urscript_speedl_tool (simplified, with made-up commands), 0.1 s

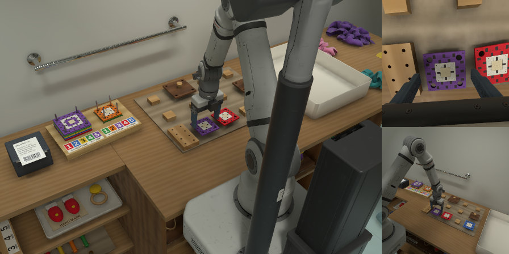R 74 933 1155, -3 100 5, 83 0 55, 90. Base. Camera 994, 1 64 77, 100 -2 0

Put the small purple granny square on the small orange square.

speedl(in_tool([-0.004, 0.000, 0.063, 0.00, 0.00, 0.00]), a=5)
rq_move(47)
set_base([0.000, 0.000, 0.00])
